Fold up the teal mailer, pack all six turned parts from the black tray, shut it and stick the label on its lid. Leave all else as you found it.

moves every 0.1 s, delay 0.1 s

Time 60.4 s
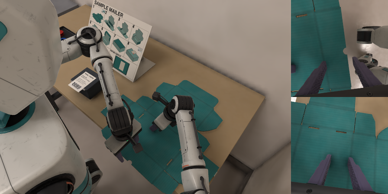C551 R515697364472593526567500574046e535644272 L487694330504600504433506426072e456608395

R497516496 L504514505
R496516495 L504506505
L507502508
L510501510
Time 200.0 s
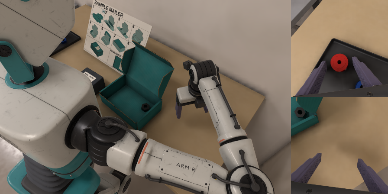C551 R549667360508598516598489518100e555612276 L361696537507582557599500487072e340614430

L500500500500500500460
L499500500500500500460
L500500500500500500490
L500500500500500500490
L500500500500500500490
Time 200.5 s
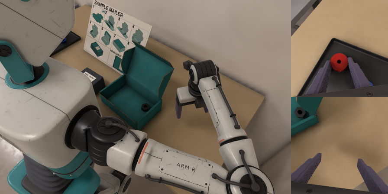C551 R549667360508598516598489518100e555612276 L361696537507582557599500487047e340614430

hold
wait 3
L500488500
L501475499
L506460493500501500500
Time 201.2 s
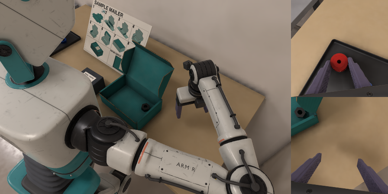C551 R549667360508598515598489518100e555612276 L361691537507582557599500487047e339611429

L514453485500502501500
L526467471500504502500
L537487458500505503500e481489486
L542498453500506503500e486492489
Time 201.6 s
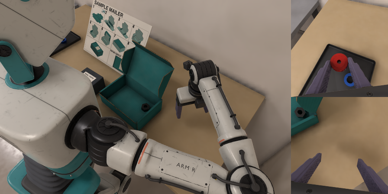C551 R549667360508598516598489518100e555612276 L369677527508582557598503483047e332606425

L544500451499506503500
L545501451499506503500
L544501451499506503500
L544500451499507503500
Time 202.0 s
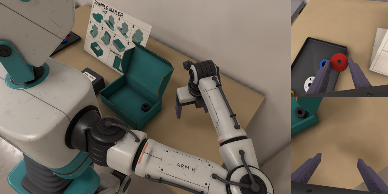C551 R549667360508598515598489518100e555612276 L388677506508582557596508475047e327604421

L544500450500507503500e510494507
L543499450500505503500
L542496450499504502500
L541495449498504501500
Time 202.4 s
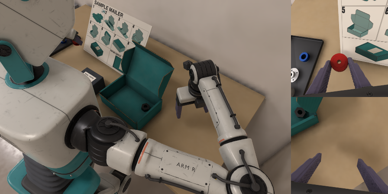C551 R549667360508598515598489518100e555612276 L407676485509582556594512467047e331601424

L540494449499504500500e526489514
L540494448499504500500e533487516
L540493448499504500500e540488516
L540494449498504500500e546488515
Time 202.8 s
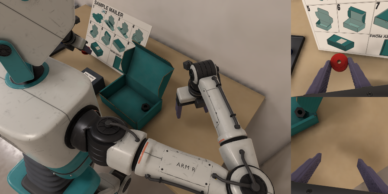C551 R549667360508598515598489518100e555612276 L427673459512583555591512461047e347596432

L540494449499504500500e553488513
L540493449499504500500
L540493449499505500500
L542495449498508498500e553495502
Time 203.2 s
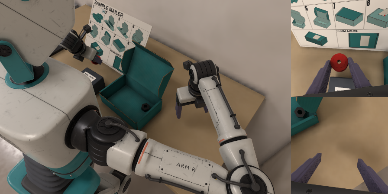C551 R549667360508598515598489518100e555612276 L445670437515583553588512455047e372592437

L544496449498512495500e547496498
L545497449498515493500e541499496
L546499451498516492500e538503495
L550504456498513494500e545507491
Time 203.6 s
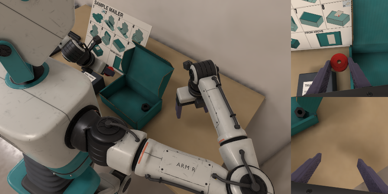C551 R549667360508598515598489518100e555612276 L465669414533582546578504438047e392591435

L553508462498508496500e552511486
L556511467e556513480
L552516473e552516477
L532528484e533519484
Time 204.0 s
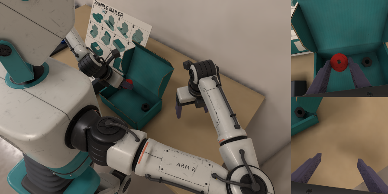C551 R549667360508598515598489518100e555612276 L486673401538582542574501433047e411595429

L511539496
L500541502
L499538502
L499528501
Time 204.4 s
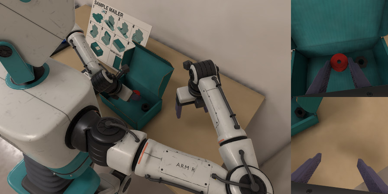C551 R549667360508598516598489518100e555612276 L491689398539582542574500432047e421605425

L499518500e503509499
L500509500e502502498
L500505500
L499503501
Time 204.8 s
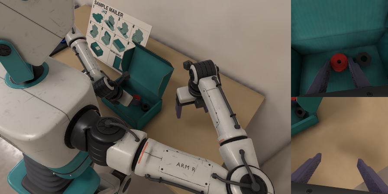C551 R549667360508598515598489518100e555612276 L491696398539582542574500432047e422610424

L499502501500500500514
L499502500500500500510
hold
hold
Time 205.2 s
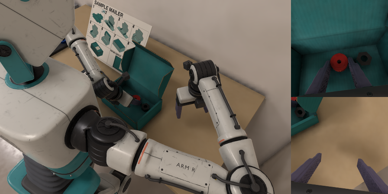C551 R549667360508598516598489518100e555612276 L491697398539582542574500432057e422610424

L501501500
hold
hold
L500487500
L500470500
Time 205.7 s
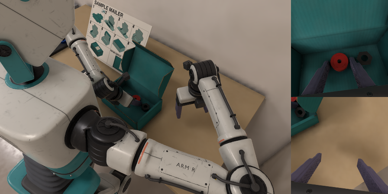C551 R549667360508598516598489518100e555612276 L491695398539582542574500432057e422609424

L500454501e493472503
L496448503e488466504
L477460512e472472513
L456476523e453482522
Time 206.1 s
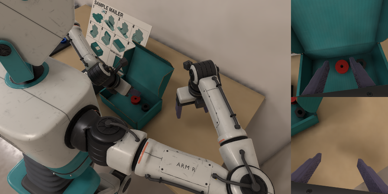C551 R549667360508598516598489518100e555611276 L489677399539582542573500432057e419599426

L446483530499500501500e440486523
L445487531498499502495e432487520
L446491533495498504500e424491514
L447494536492498506500e417496507
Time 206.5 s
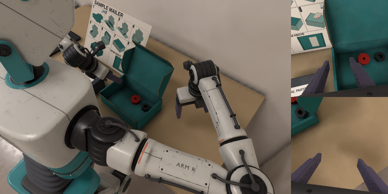C551 R549667360508598516598489518100e554612276 L463669414537584539574499433057e385591436

L448496539490498507505e417501498
L449497539489497507514e423505490
L450498539489497507500e432509485
L450498539491498506500e442511481
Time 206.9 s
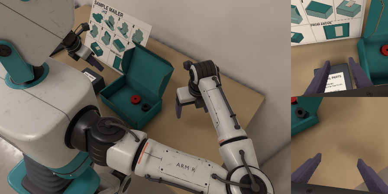C551 R549667360508598516598489518100e554612276 L443667429529592527576495435052e357592434

L449498538494499504500e448513477
L448499537497500503486e452513474
L448499538498500502500
L449499538
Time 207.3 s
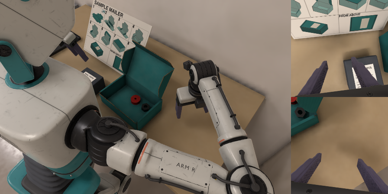C551 R549667360508598516598489518100e555612276 L421667445524595519577493437066e332598424

L449500538
L449500538500500501500
L448500537
L448500537500500501500
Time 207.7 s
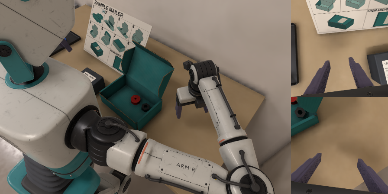C551 R549667360508598516598489518100e555612276 L395666464524595518577492437052e316606410

L449500538
L449500538500500501500
L448500537
L447502535
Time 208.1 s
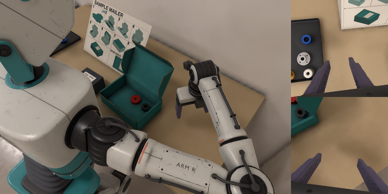C551 R549667360508598516598489518100e555612276 L375666478524596517577492437052e314608407

L445505532502502502500
L444509529503503503500
L444515528504503504500
L447521527505502504500
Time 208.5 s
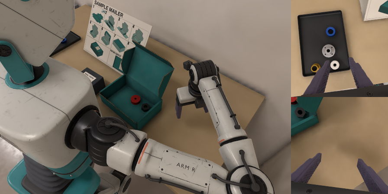C551 R549667360508598516598489518100e555612276 L350669492523596518575494434052e314609407

Re501500500 L454531528504501503500e510497513
L463536528502501502500e519497522
L479523520e516499517
L494509507501500502500
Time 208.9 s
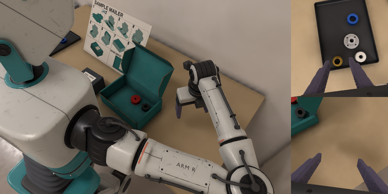C551 R549667360508598515598489518100e555612276 L331683503521596521573498432052e320608415

hold
hold
hold
hold
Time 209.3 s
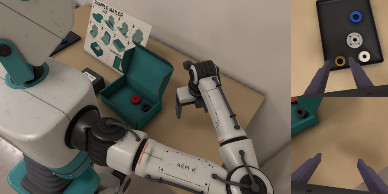C551 R549667360508598516598489518100e555612276 L331683504520596521574500432052e320608415

hold
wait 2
L502516500
L502531500
L501531500
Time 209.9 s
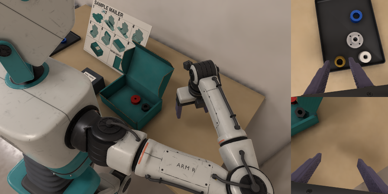C551 R549667360508598516598489518100e555612276 L332690504520596521574500432052e321610416

L500521500
L500511500
L500506500500500500460
L500502501500500500460
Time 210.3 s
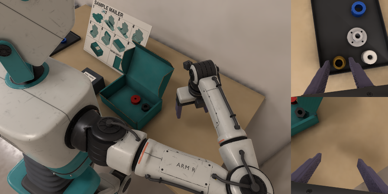C551 R549667360508598516598489518100e555612276 L332696504520596521574500432052e322611417

L500500500500500500460
hold
L500500500500500500460
L500500500500500500471
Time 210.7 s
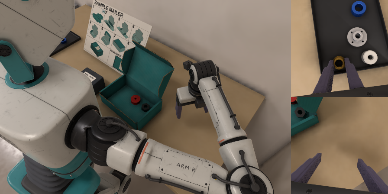C551 R549667360508598516598489518100e555612276 L332696504520596521574500432026e322611417

hold
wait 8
L499488500
L501475499
L507459495
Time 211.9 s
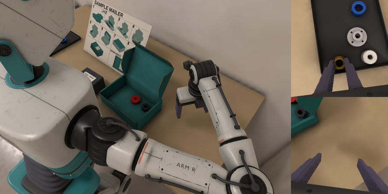C551 R549667360508598515598489518100e555612276 L332693504520596521574500432026e321610416

L516450490
L532461480499500500500
L547478470
L553487466499501501500
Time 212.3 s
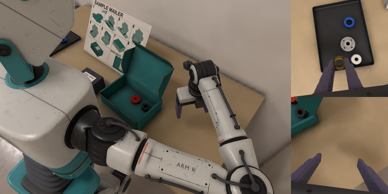C551 R549667360508598516598489518100e555612276 L342675497519596522574501433026e314609408

L555489464
L556490464498501500500
L556491464
L556491464498500500500
